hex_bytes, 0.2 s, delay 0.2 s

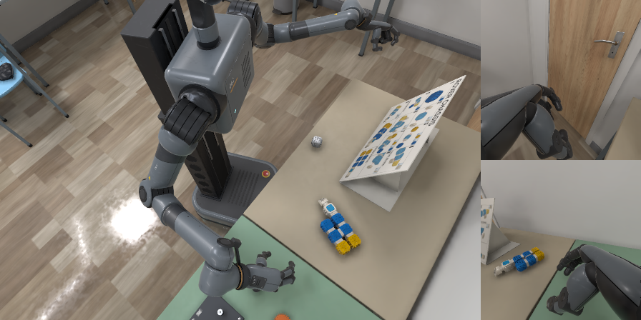R 16 894 165, 33 77 54, 86 0 -52, 53, tips 17 12 124, 27 81 125, 6 82 125, -13 40 66. L 517 883 1007, 30 74 -60, -90 1 -44, 22, tips 17 -20 107, 26 -73 109, 6 -44 75, -13 -40 66. Base. Camera 1003, -9 86 50, 99 11 0

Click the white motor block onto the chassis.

7F97FB7F780180A7FC720800800800800800800800800800800800800800800800800800800C4D800800800800800800800800800800800800800800800
